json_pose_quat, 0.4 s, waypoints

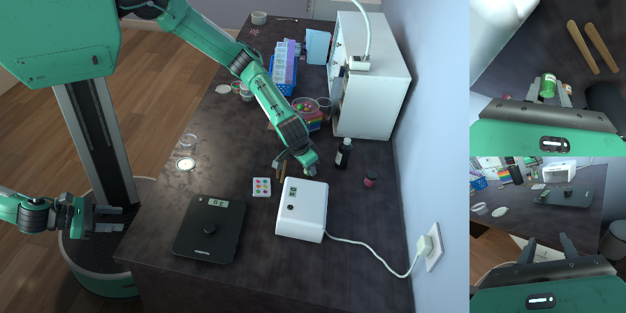R 434 20 40, 9 91 -39, 99 -10 0, 51. L 451 632 29, -3 43 -90, -100 -8 -1, 31. Camera 1143 90 857, -68 28 -68, 38 93 0
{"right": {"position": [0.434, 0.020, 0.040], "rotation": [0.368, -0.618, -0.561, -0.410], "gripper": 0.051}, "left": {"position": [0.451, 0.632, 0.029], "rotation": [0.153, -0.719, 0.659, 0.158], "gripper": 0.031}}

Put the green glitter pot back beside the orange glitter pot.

{"left": {"position": [0.451, 0.632, 0.023], "gripper": 0.000}}
